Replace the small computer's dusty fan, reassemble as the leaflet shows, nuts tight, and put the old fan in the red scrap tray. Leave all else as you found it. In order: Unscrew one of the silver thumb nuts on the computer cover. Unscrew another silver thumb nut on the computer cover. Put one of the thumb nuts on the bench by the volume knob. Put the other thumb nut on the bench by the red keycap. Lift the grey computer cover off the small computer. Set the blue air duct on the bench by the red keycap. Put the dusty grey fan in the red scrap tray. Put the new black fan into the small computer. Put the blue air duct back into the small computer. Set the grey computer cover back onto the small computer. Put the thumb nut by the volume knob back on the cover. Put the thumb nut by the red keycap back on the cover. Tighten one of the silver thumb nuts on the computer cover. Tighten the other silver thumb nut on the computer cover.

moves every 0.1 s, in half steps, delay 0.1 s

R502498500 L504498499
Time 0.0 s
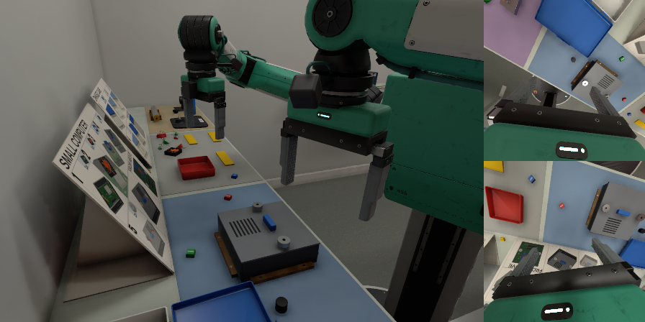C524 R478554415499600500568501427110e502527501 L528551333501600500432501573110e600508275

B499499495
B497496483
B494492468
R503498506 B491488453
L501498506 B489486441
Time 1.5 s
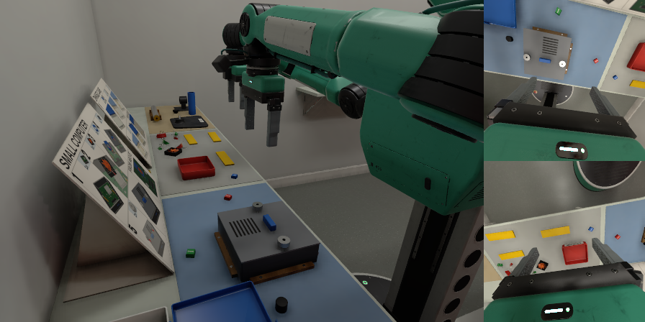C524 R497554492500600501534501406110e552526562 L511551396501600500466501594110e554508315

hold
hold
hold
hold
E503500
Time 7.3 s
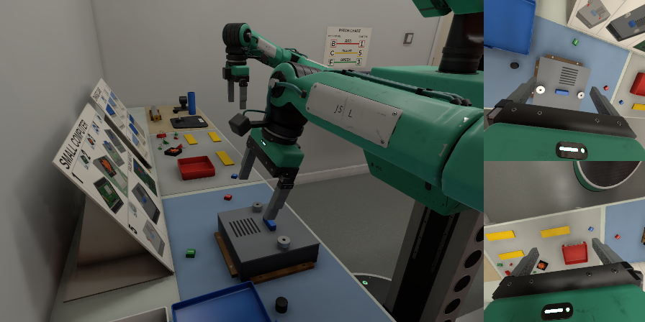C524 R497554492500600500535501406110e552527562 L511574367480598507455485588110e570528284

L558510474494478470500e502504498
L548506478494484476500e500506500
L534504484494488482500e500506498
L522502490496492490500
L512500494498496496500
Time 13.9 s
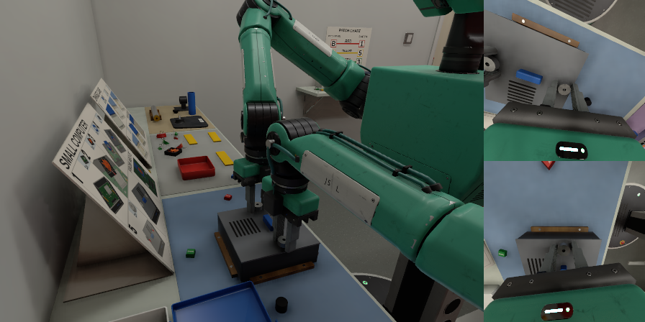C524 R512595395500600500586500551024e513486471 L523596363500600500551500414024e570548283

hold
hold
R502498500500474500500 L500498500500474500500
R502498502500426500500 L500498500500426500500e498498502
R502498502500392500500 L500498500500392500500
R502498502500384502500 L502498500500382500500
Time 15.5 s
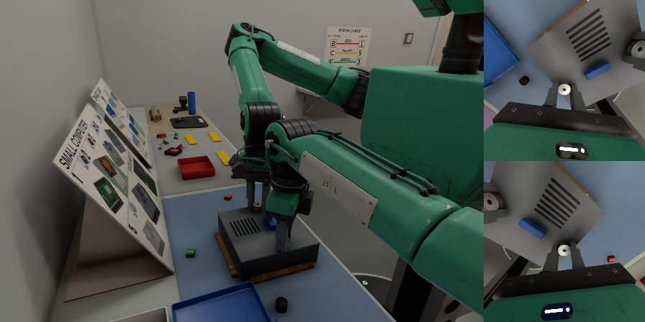C524 R511595395500600500407500538023e503505481 L522596363500600500538500593023e569549284

hold
hold
R502498502500502500526 L504498500500500500526
hold
hold
hold
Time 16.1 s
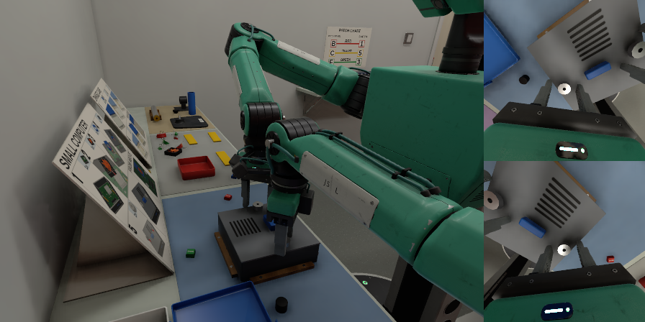C524 R512595395500600500407500538049e503505481 L523596363500600500537500593049e570549284

R502500500500526500500 L502500500500528500500e498492502
R502500500500574500500e506484490 L502500502500574500500
R502498500500606500500 L502498502500606500500
R502498500500616500500e512470486 L502498500500616500500
R502498500500618500500 L500498500500618500500
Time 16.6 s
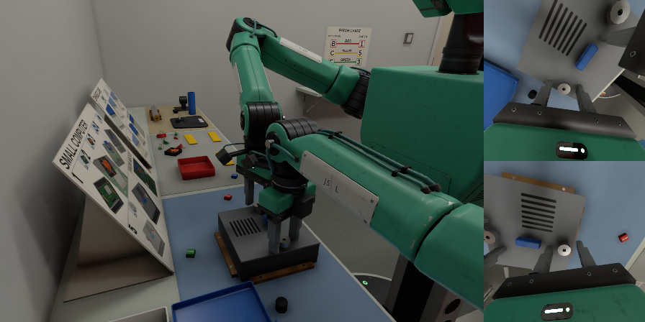C524 R512595395500600500453500588049e505500479 L523596363501600500588500547049e570548283

R502496500500618500500 L500498500500618500500
R502498502500618500500e516468480 L502498502500618500500
R502498502500618500500 L502498502500618500500
R502496500500616500500 L502498502500618500500e498494502
R502498500500616500500 L502498500500618500500
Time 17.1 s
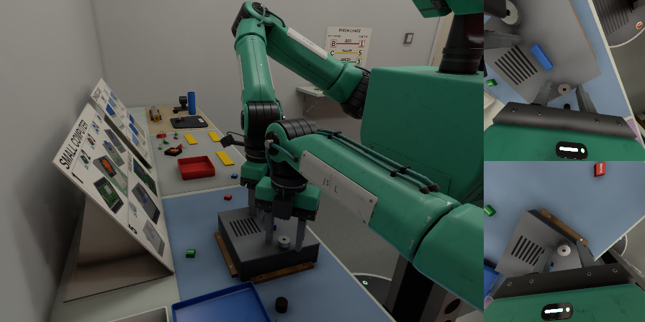C524 R512595395500600500558500581049e510490474 L522596363501600500581499441049e569548284

R502498500500592500460 L502498500500590500460
R502498500500544500460 L502500500500542500460
R500498502500510500460 L500498502500510500465
R500498502500500500477
hold
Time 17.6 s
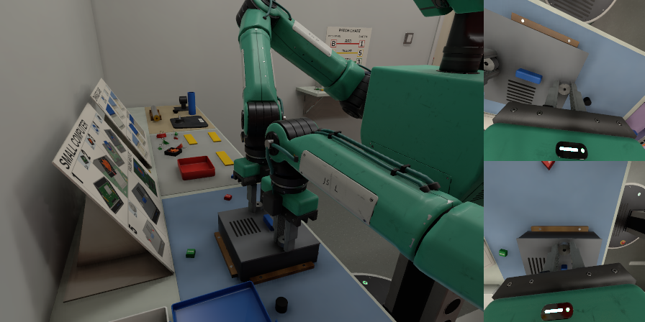C524 R512595395500600500586500550022e512487471 L523596363501600500551499414022e569547284

hold
R502498502500472500500 L500498502500474502500
R502498502500426500500 L500498502500426502500
R502498502500394500500 L500498502500392502500e500502500
R502500502500382500500 L500498502500382502500
R502500502500382500500e482538518 L502498502500382502500e500500500
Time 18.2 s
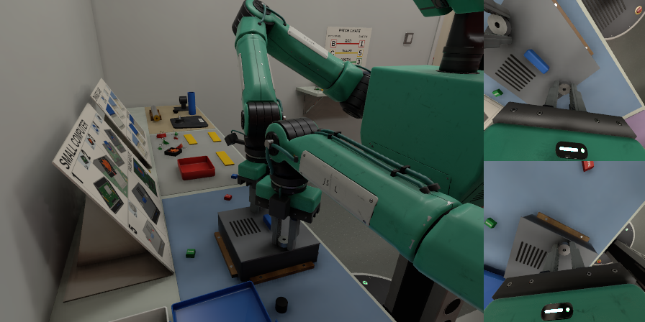C524 R512595395500600500534500594022e508494476 L522596363501600500594499466022e569548284

R502500502500382500500 L502498500500382502500
R502500502500384500500 L502498500500382502500
R502500502500382500500e484534512 L502498502498382502500
R502500502500382500500 L502498502498382500500e498500502
R502500500500384500500 L502498502498384500500
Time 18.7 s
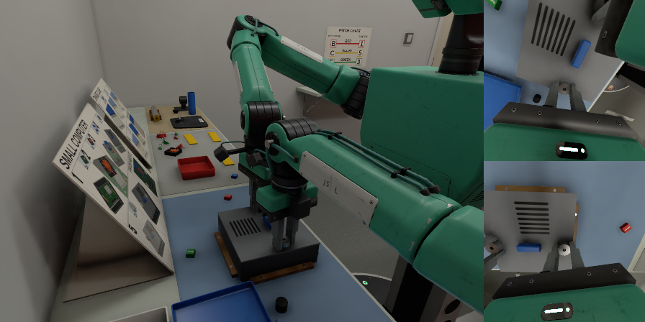C524 R512595395500600500439500579022e505501479 L522596363501600500579499561022e569549284

R502500500500410500500 L502498502498410500500
R502500500500454500500 L502498502500456500500
L502498502500488500500
hold
hold
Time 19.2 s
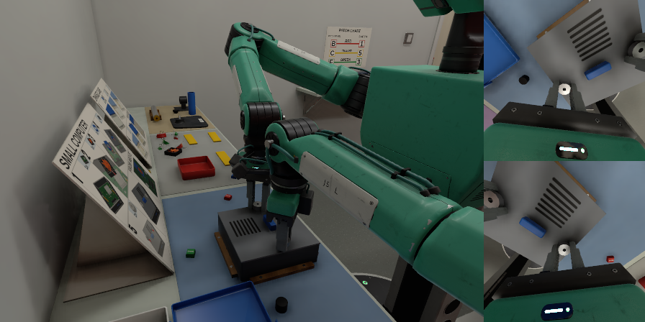C524 R512595395500600500407500537022e503505481 L522596363501600500537499593022e570549284

R502500500500502500527 L502498502500500500527
hold
hold
hold
R502498502500526500500 L502498500500528500500
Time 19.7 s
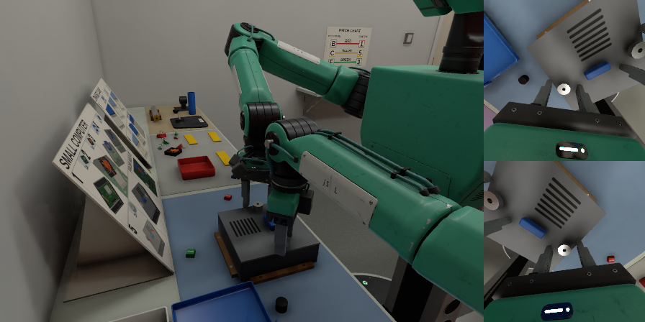C524 R512595395500600500407500538049e503505481 L522596363501600500537499593049e569549284

R502498502500574500500e508484492 L502498500500574500500e500494500
R502498500500606500500 L502498500500606502500
R502496500500616500500 L502498500500616502500
R502496500500618500500e512470484 L502498500500618500500
R502498502500618500500 L500498502500618500500
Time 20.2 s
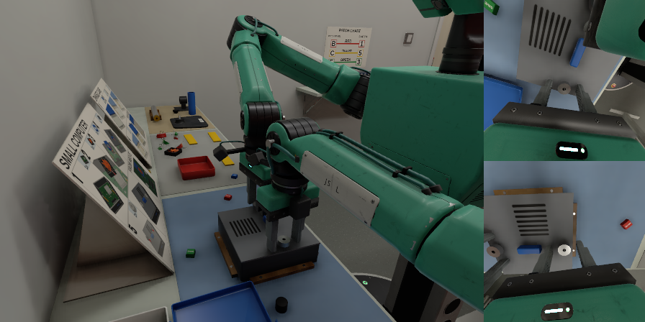C524 R512595395500600500474500596049e506499478 L523596363500600500596500527049e570548283

R502498502500618500500 L500498502500618500500
R502498500500616500500e518468478 L502498500500618500500e498494500
R502498500500618500500 L502498500500620500500
R502498500500618500500 L502498500500618500500
R502498502500590500460 L502500500500590500460
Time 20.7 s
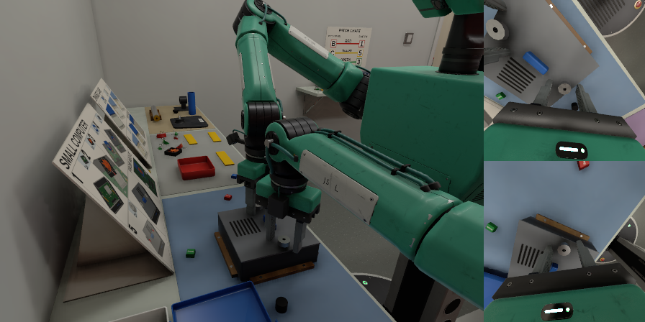C524 R512595395500600500567500574049e510491474 L522596363501600500574500433049e569547284

R500498502500544500460 L502498502500544500460
R500498502500510500463 L502498502500510500465
R502498502
R502498502500472500500 L502498502500472502500
R502498502500426500500 L502498502500426502500e500496500
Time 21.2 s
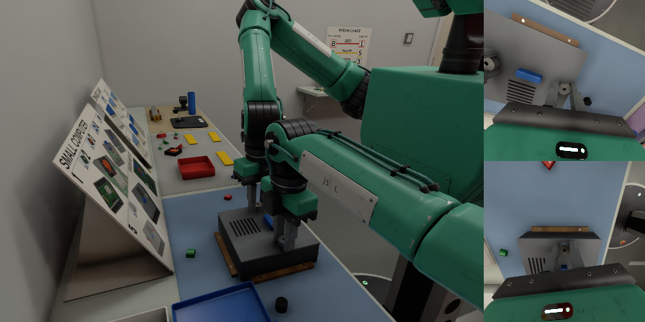C524 R512595395499600500585501553022e512487472 L522596363501600500553500415023e569548284

R502498502500394500500 L502498502500394500500
R502498502500384500500e478538516 L502498502500384500500
R502498502500382500500 L502498502500382500500
R504498502500382500500 L502498502500382500500
R504500502500382502500 L502498502500382500500
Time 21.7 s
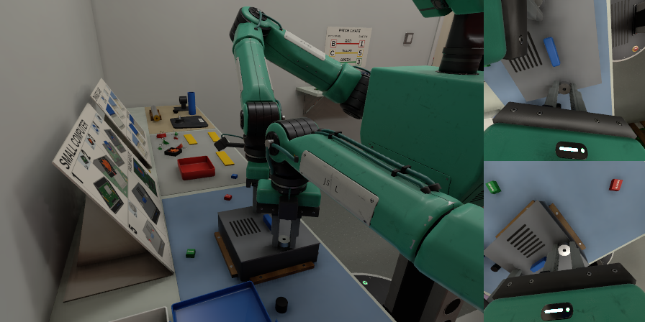C524 R511595395500600500490500600022e506498478 L522596363501600500599499510023e569548284

R504500502500382502500e486532508 L502498502500382500500e498500502
R504500502500382500500 L500498502498382500500
R504500502500382500500 L500498502498382500500
R502500502500408500500e492520502 L500498502500408502500
R502500502500456500500 L500498502500456502500
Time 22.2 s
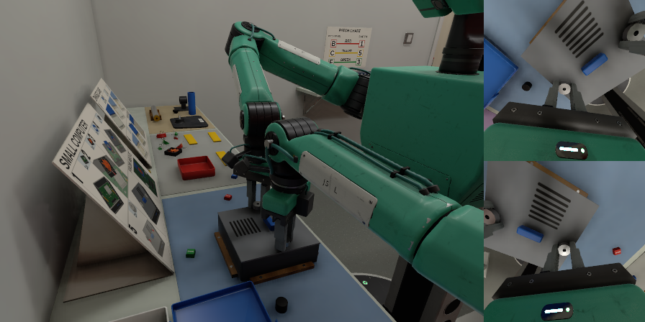C524 R511595395500600500409500542022e503505481 L523596363501600500542500591023e569549284

hold
hold
R504500502500500502527 L500498502500500500527
hold
R502498500500500500500
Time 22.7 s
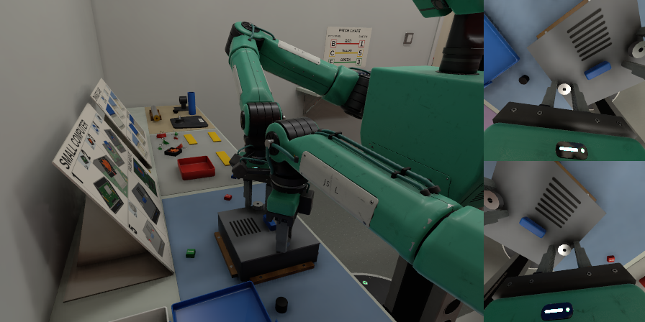C524 R512595395500600500407500538048e503505481 L522596363501600500537499593041e569549284

L502498500
R502498500500508500500 L502498500500508500500
R502498502500550500500 L502498500500550500500
R502498502500594500500 L502498500500594500500e498494502
R502498500500612500500 L502498500500614500500
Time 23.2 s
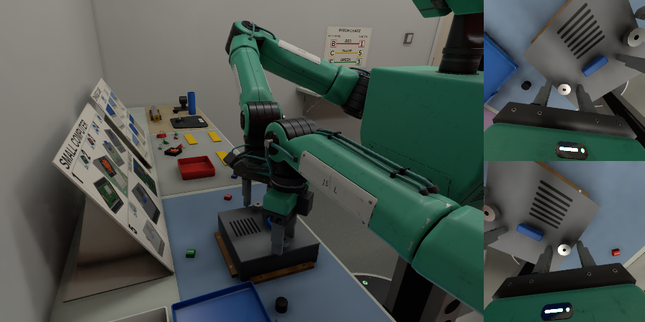C524 R512595395500600500427500568049e504503480 L522596363501600500568499573050e569548284

R502498500500618500500 L502498500500618502500
R500498500500618500500e512470484 L502498500500616500500
R500498500500618500500 L502498500500618500500
R502498500500616500500 L502498502500618500500e498494502
R502498502500618500500 L502500502500618500500
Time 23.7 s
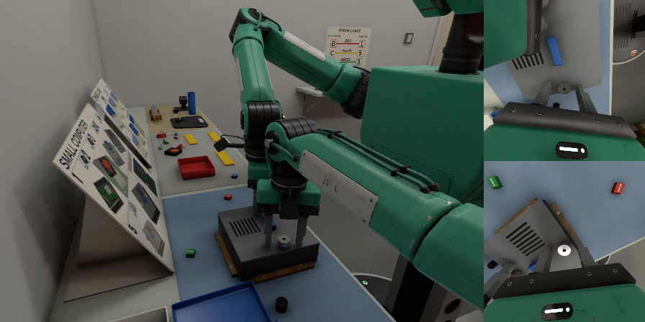C524 R512595395500600500528500596049e508495476 L522596363501600500596499471050e569548284

R502496502500618500500e522464476 L502498502500618500500
R502498500500610500460 L502498500500610500460
R502498500500566500460 L502498500500566500460
R502498500500524500460 L502498500500524500460
R502498502500504500476 L502500502500504500476
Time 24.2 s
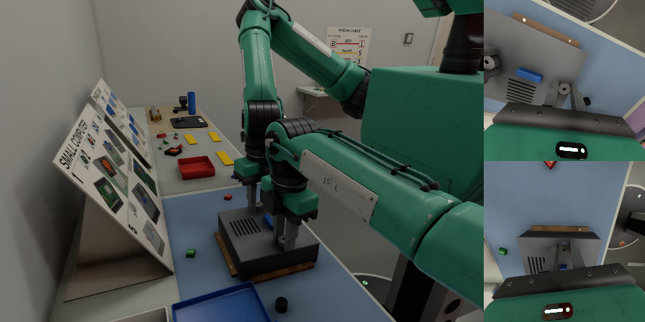C524 R512595395499600500586501551023e512487472 L522595363500600500551499414024e569547284

R502498502500492500500 L502500502500490500500
R502498502502450500500 L502500502500450500500e500500500
R502498502502406500500 L502500502500406500500
R502498502500386500500 L502500502500386502500
R502500502500382500500 L502500502500382502500e500502500
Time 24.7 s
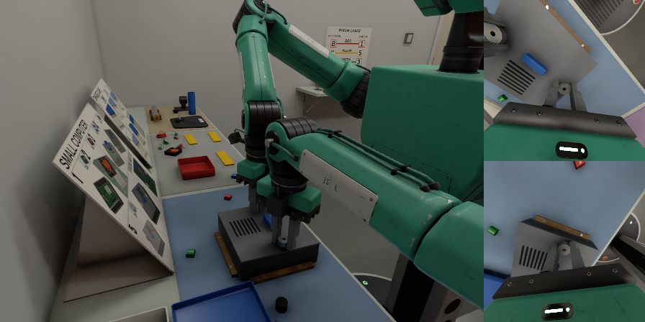C524 R512595395499600500554500584023e510490474 L522595363501600500585499447023e569547284

R502500502500382500500 L502500502500382502500
R502500502500382500500e484536514 L502500502500382502500
R502500502500382500500 L502500502500382502500
R502500502500382500500 L502500502498382500500e498502502
R502500502500382500500 L502500502498382500500
